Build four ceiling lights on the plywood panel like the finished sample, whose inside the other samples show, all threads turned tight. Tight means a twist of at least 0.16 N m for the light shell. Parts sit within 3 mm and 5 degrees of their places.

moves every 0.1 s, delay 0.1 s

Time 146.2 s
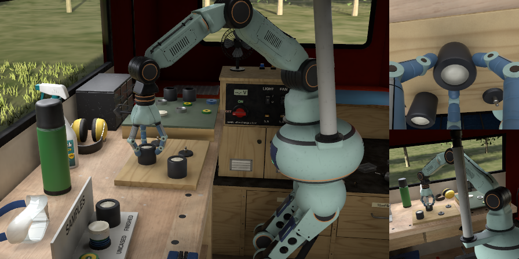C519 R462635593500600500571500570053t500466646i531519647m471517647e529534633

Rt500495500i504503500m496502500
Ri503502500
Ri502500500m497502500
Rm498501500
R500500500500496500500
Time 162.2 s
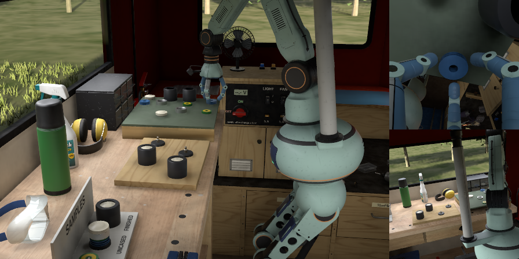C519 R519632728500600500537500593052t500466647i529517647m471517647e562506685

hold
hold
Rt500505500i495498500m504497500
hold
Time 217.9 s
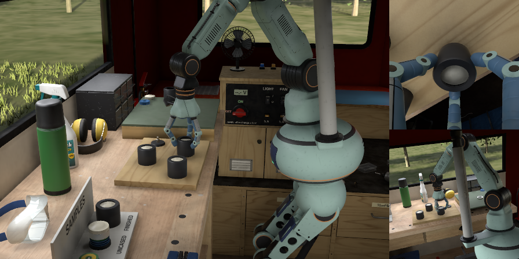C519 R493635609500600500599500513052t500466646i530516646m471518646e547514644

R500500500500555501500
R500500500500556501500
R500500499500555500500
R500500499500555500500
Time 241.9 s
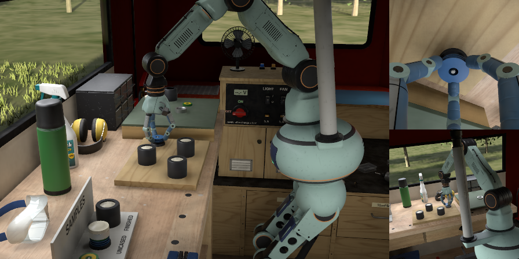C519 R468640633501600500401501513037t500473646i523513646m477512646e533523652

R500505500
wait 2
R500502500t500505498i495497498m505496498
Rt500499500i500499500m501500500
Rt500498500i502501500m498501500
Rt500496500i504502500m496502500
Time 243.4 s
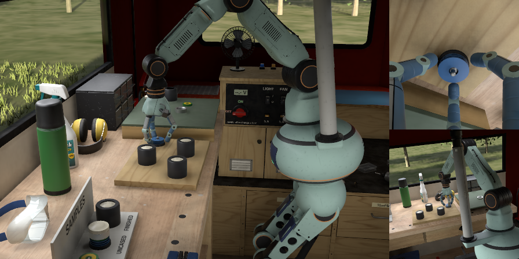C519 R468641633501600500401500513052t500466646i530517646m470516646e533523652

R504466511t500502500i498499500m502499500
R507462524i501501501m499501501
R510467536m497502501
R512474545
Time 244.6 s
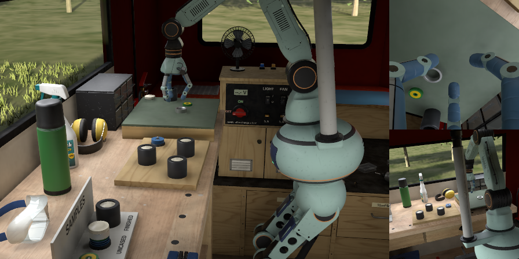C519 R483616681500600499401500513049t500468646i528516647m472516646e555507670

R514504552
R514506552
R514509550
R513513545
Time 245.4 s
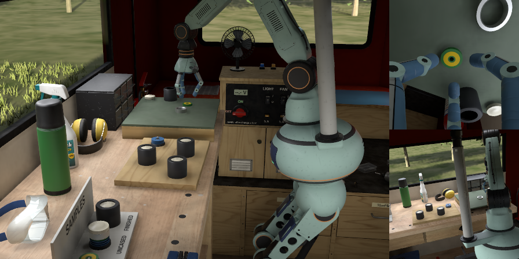C519 R493624719500600500401500513049t500468646i528516647m472516646e553510684

R500506500500500500500
hold
hold
hold
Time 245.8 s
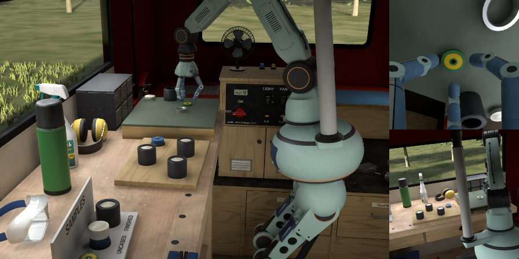C519 R494628720500600500401500513049t500468646i528516647m472516646e552511685

R500504500
R500508500
R500512500
R500513500
R501511500
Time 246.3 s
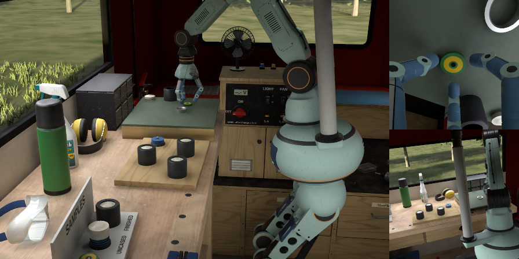C519 R494631720500600500401500513049t500468646i528516647m472516646e550512685

R500507500
hold
Rt500504500i496498500m504498500
hold
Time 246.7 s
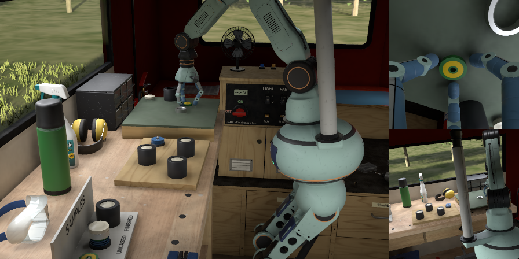C519 R494633720500600500401500513049t500468646i528516646m472516646e549513686

Rt500504500
Rt500504500i496498500m504498500
Rt500504500
Rt500504500i500501500m504498500
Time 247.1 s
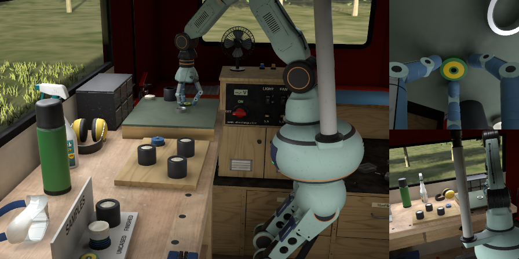C519 R494633720500600500401500513042t500472646i526515646m474514646e549513686

Rt500504500m504498500
Rt500504500
Rt500502500m504498500
Rt500499500
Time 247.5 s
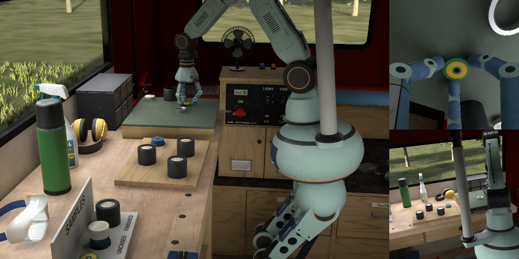C519 R494633720500600500401500513038t500476646i525515646m477513646e549513686

Rt500501500i499499500m501499500
Rt500505499i495497499m505497498
Rt500507498i492496498m508496497
hold
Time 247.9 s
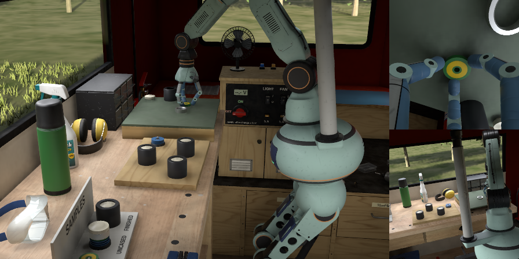C519 R494633720500600500401500513036t500476646i526515646m478512646e549513686

R500500500t500506498i493495498m507496497
R500495500
R499486497
R498476493
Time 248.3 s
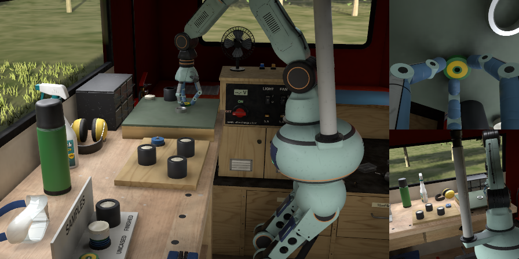C519 R494633720500600500401500513033t500479646i524514646m480512646e549513686

R496472482t500503499i495497499m504498499
R491473467i495497498
R488478456
R486485452i494497498m505497498
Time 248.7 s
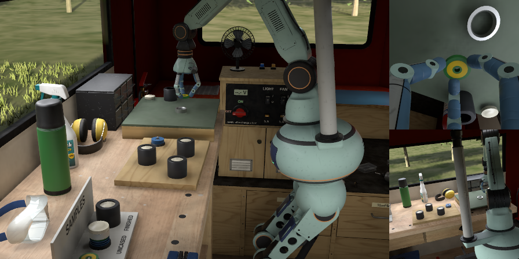C519 R491622712500600500401500513034t500478646i525514646m479512646e555509680

R486491451t500505498i494496498m506497498
R486494450i493496497m507497497
R486496450i493495497m508497497
R486498449t500505498
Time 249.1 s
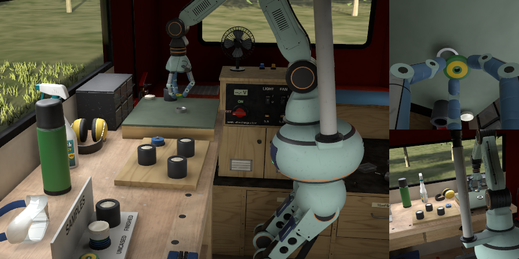C519 R485617690500600500401500513033t500478646i524514646m480512646e556507673

R486500450
R485501449
R485503450
R486505449
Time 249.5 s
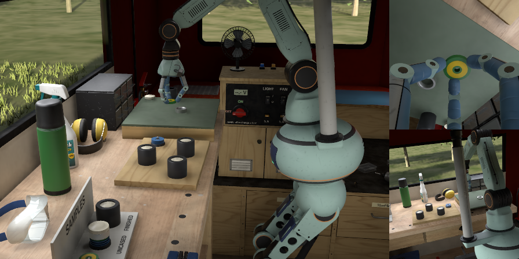C519 R479616668501600500401500513033t500478646i524514646m480512646e552508667

R486507450
R486510451500500501500
R487516454
R489522459
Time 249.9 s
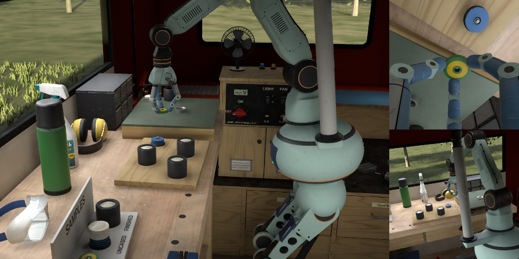C519 R472619646501600501401500513033t500478646i524514646m480512646e545513659

R491524470
R495522484
R498518493
R500512498
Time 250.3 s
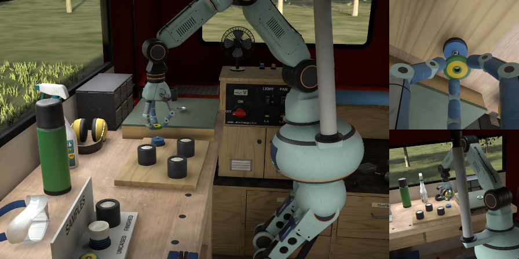C519 R468629633500600501401500513033t500478646i524514646m480512646e538519653

R500507500
hold
hold
Ri492496497m507496497
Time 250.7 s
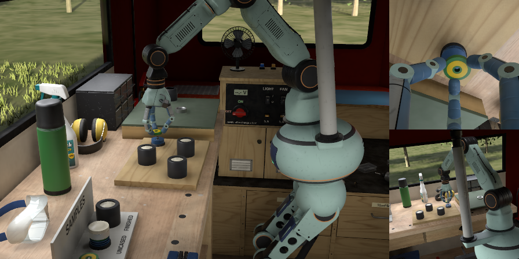C519 R468633633500600500401500513033t500478646i524514646m480512646e536520652

hold
R501501501
R502503502
R503505502
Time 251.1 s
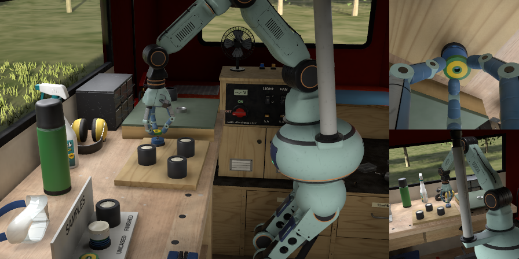C519 R469633633500600500401500513033t500478646i524514646m480511646e537520653

R502507501
R501507500
R500506500
R500505500
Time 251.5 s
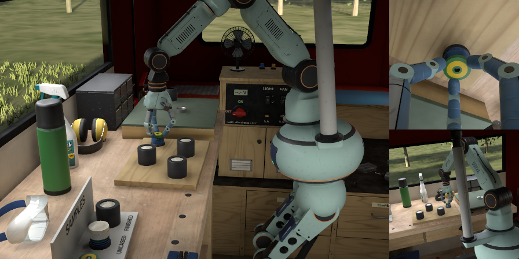C519 R469636633500600500401500513033t500478646i524514646m480511646e536521653

R500505500
R500505500
R500504500
R500503500m507498497
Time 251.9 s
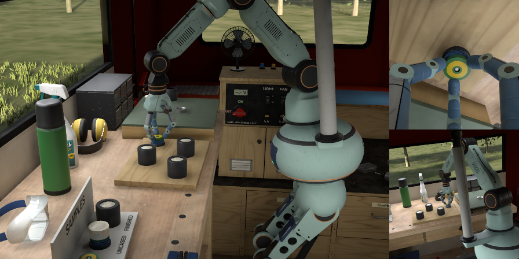C519 R469638633500600500401500513033t500478646i524514646m480511646e535521652

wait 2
Rt500504498i494497498m505498498
Rt500501500i498499500m502499500
Rt500499500i501500500m499500500
Rt500497500i503501500m497502500
Rt500495500i504502500m496503500
Rt500490500i507504500m493504500
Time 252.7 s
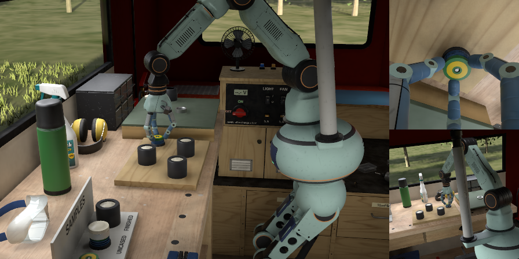C519 R469638633500600500401500513037t500476646i526515646m478513646e535522652

Rt500492500i504502500m495503500
Ri499500500
R500499500
R500495500m500500501
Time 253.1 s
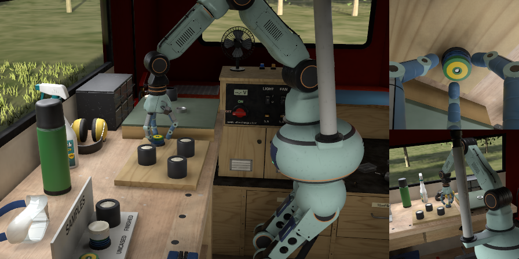C519 R469638633500600500401500513050t500468646i530517646m472516646e535522652

R500488500t500498501i501501501m498501501
R501478502
R502469506t500498500m498501500
R505465518i501500500
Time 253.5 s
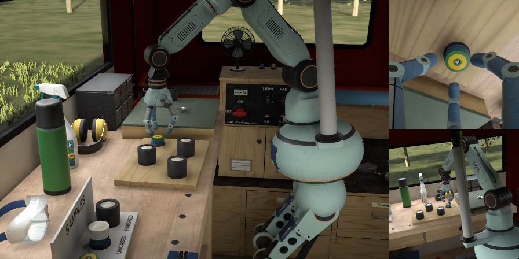C519 R470631634500600500401500513052t500466647i529518647m471517647e537519653

R508466532
R511473543
R513483548
R514491551500500499500
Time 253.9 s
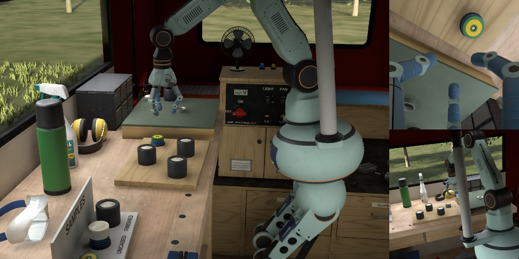C519 R474618649499600500401500513054t500465646i530517647m470517647e546512659

R513495551
R513498552
R514501552
R514504551
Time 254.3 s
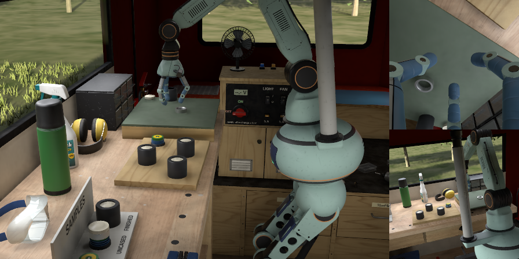C519 R480616671500600499401500513054t500465646i530517647m470517647e553508667

R513507550
R512512546
R511516541
R507519527
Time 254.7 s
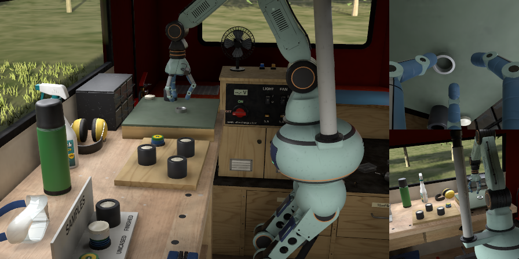C519 R486620692500600499401500513054t500465646i530517647m470517647e555508673

R503519513
R501514504
R501509501
hold
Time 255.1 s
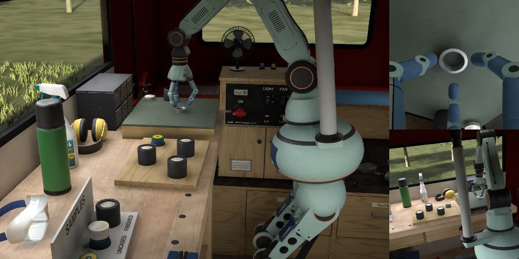C519 R487627698500600500401500513054t500465646i530517647m470517647e551510676

R500501500
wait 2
R500503500
R500506499
R500510499
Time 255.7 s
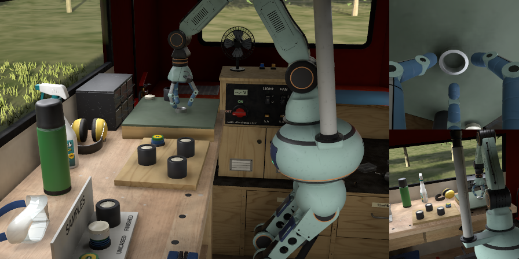C519 R488628698500600500401500513054t500465646i530517647m470517647e551510677

R500512500
R500510500
R500506500
hold
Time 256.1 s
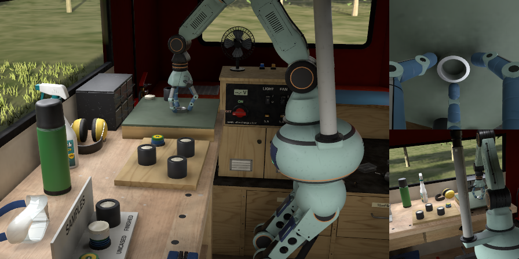C519 R488633698500600500401500513054t500465646i530517647m470517647e548512677

R500501500
Rt500505500i496497500m504498500
hold
Rt500505500m504498500
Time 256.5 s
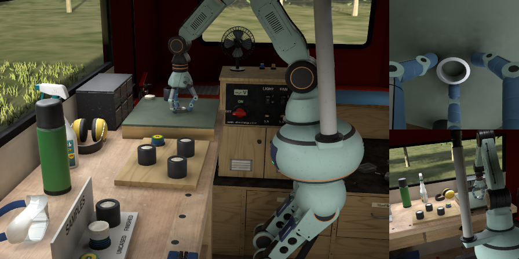C519 R488633698500600500401500513050t500467646i529517647m471516647e548512677

Rt500505500i495498500m504497500
Rt500505500i496498500m504497500
Rt500499500i495498500m502499500
Rt500502499i496498499m504498499
Rt500506498i492496497m508495497
